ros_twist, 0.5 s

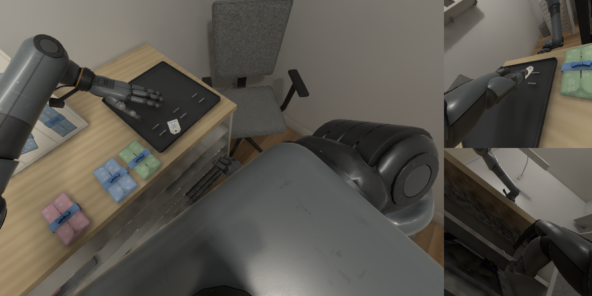R 309 -175 706, 87 22 -44, 43 12 90, 15, tips 17 22 124, 25 63 124, 6 44 74, -13 40 66. L 579 -14 911, 1 -7 -100, 48 87 -6, 47, tips 71 -87 87, 34 -146 92, 6 -156 97, -22 -146 95. Base. Camera 100 -38 1349, 36 -28 -89, -61 -79 0

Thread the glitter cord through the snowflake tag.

right_twist: {linear: {x: 0.010, y: -0.008, z: -0.006}, angular: {x: 0.09, y: -0.35, z: 0.00}}
right_gripper: {position: 0.012}
right_thumb: {thumb_x: -0.003, thumb_y: -0.014, thumb_z: 0.005}
right_index: {index_x: 0.001, index_y: 0.028, index_z: 0.009}
right_middle: {middle_x: 0.000, middle_y: -0.001, middle_z: 0.005}
right_ring: {ring_x: 0.000, ring_y: 0.000, ring_z: 0.004}
left_twist: {linear: {x: 0.000, y: 0.000, z: 0.000}, angular: {x: 0.00, y: 0.00, z: 0.00}}
left_gripper: {position: 0.048}
left_thumb: {thumb_x: 0.000, thumb_y: 0.000, thumb_z: 0.000}
left_index: {index_x: 0.000, index_y: 0.000, index_z: 0.000}
left_middle: {middle_x: 0.000, middle_y: 0.000, middle_z: 0.000}
left_ring: {ring_x: 0.000, ring_y: 0.000, ring_z: 0.000}
cmd_vel: {linear: {x: 0.000, y: 0.000}, angular: {z: 0.000}}
